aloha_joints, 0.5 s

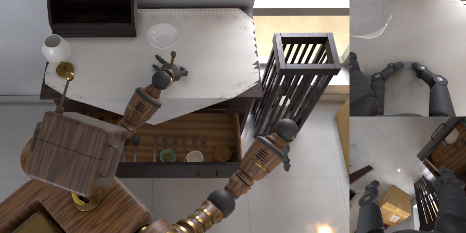R joints 53 0 62 0 -114 -90, 698 -238 386, 0 0 -100, 0 100 0, 126, tips 0 -75 145, 23 74 147, 0 74 147, -23 74 147. L joints 27 2 97 -16 -77 110, 726 323 408, 70 31 -64, 40 -92 -1, 17, tips 0 19 145, 23 -103 129, 0 -16 146, -23 -104 128. Torso joints 748. Camera 0 -399 1829, 33 34 -88, 71 -71 -1
[0.470, 0.039, 1.685, -0.288, -1.336, 1.918, 0.14, 0.000, 0.019, 0.145, 0.023, -0.103, 0.129, 0.000, -0.016, 0.146, -0.023, -0.104, 0.128, 0.919, 0.000, 1.075, -0.001, -1.994, -1.572, 1.00, 0.000, -0.075, 0.145, 0.023, 0.074, 0.147, 0.000, 0.074, 0.147, -0.023, 0.074, 0.147, 0.748]

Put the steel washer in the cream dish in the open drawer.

[0.464, 0.045, 1.681, -0.277, -1.331, 1.933, 0.00, 0.000, 0.009, 0.145, 0.023, -0.103, 0.129, 0.000, -0.008, 0.146, -0.023, -0.103, 0.129, 0.921, -0.001, 1.071, -0.002, -1.993, -1.572, 1.00, 0.000, -0.075, 0.145, 0.023, 0.074, 0.147, 0.000, 0.074, 0.147, -0.023, 0.074, 0.147, 0.748]
